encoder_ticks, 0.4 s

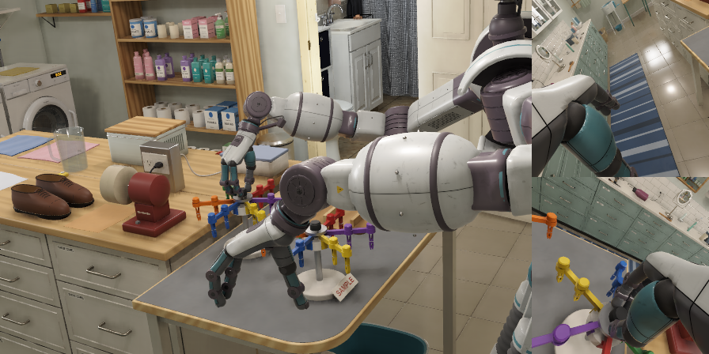R joints 59 32 -34 78 72 -80 -40, 788 -199 201, 0 0 -100, 44 90 0, 21, tips 22 36 154, 34 77 155, 9 78 155. L joints 84 113 -80 123 84 -46 14, 422 600 336, 0 0 -100, -100 0 0, 119, tips 21 14 152, 30 -130 154, 6 -130 154. Torso joints 554. Base. Camera 3 1582 952, 34 -87 -35, -94 -33 -9
2718,2407,1663,2932,2866,1142,1588,21,22,36,154,34,77,155,9,78,155,3003,3334,1136,3448,3001,1526,2212,119,21,14,152,30,-130,154,6,-130,154,554,0,0,2048

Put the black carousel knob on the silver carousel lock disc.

2604,2368,1752,3108,2459,1148,2158,5,21,47,151,33,72,153,9,71,152,3003,3332,1138,3448,2999,1523,2215,119,21,14,152,30,-130,154,6,-130,154,554,0,0,2048
